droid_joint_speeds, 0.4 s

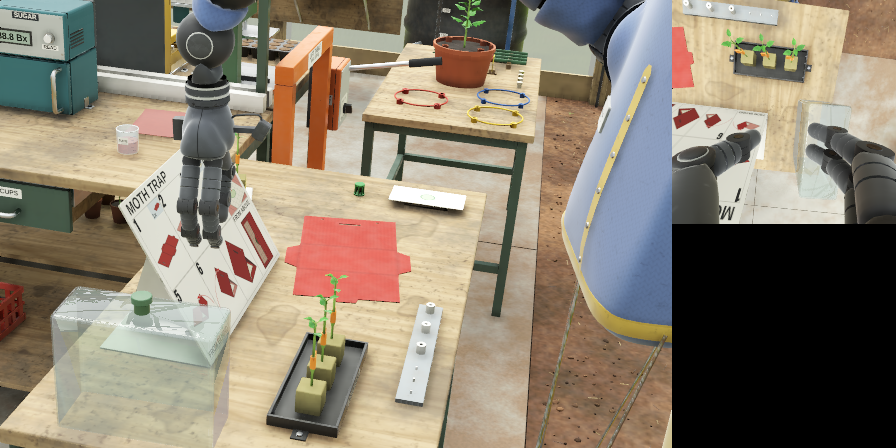R joints 116 13 -111 101 -70 24 93, 711 65 291, -5 1 -100, 10 99 0, 59, tips 0 -42 177, 15 40 178, -15 40 178. Torso joints 784. Base. Camera 507 1309 879, 2 -91 -42, -100 -5 7

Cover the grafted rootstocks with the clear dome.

[0.08, -0.19, -0.15, -0.19, 0.15, 0.05, -1.21, 0.61, 0.000, 0.000, 0.000, 0.000, 0.000, 0.000, 0.000, 0.000, 0.000, -0.002, 0.000, 0.000, 0.000]
